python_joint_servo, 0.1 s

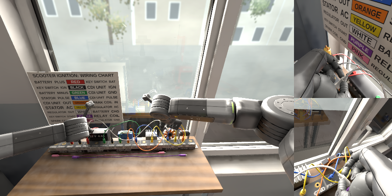R joints 109 23 -104 92 -113 92 -55, 572 -112 156, 17 12 -98, 61 -79 0, 1, tips 17 34 106, 19 57 108, 7 45 65, -10 42 57, -22 42 52. L joints 100 50 -102 107 -140 84 -33, 593 283 137, 59 -19 -79, -32 -95 -1, 1, tips 18 -34 106, 18 -57 108, 6 -45 65, -10 -42 57, -21 -42 52. Torso joints 274. Base. Camera 115 -1 546, 90 -3 -43, -3 -100 0
right.servo_j([1.898, 0.394, -1.811, 1.604, -1.978, 1.613, -0.958])
right.gripper.move(0.001)
right.move_thumb(0.017, 0.034, 0.106)
right.move_index(0.019, 0.057, 0.108)
right.move_middle(0.007, 0.045, 0.065)
right.move_ring(-0.010, 0.042, 0.057)
right.move_little(-0.022, 0.042, 0.052)
left.servo_j([1.738, 0.877, -1.785, 1.871, -2.451, 1.463, -0.568])
left.gripper.move(0.001)
left.move_thumb(0.018, -0.034, 0.106)
left.move_index(0.018, -0.057, 0.108)
left.move_middle(0.006, -0.045, 0.065)
left.move_ring(-0.010, -0.042, 0.057)
left.move_little(-0.021, -0.042, 0.052)
torso.move(0.274)
base.move(0.000, 0.000, 0.000)

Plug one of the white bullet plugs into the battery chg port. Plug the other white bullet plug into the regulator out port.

right.servo_j([1.887, 0.400, -1.805, 1.594, -2.023, 1.596, -0.852])
right.gripper.move(0.000)
right.move_thumb(0.018, 0.037, 0.105)
right.move_index(0.019, 0.054, 0.106)
right.move_ring(-0.010, 0.043, 0.057)
left.servo_j([1.663, 0.852, -1.797, 1.914, -2.621, 1.517, -0.331])
left.gripper.move(0.000)
left.move_thumb(0.018, -0.036, 0.105)
left.move_index(0.019, -0.052, 0.106)
left.move_ring(-0.010, -0.043, 0.057)
left.move_little(-0.021, -0.041, 0.052)
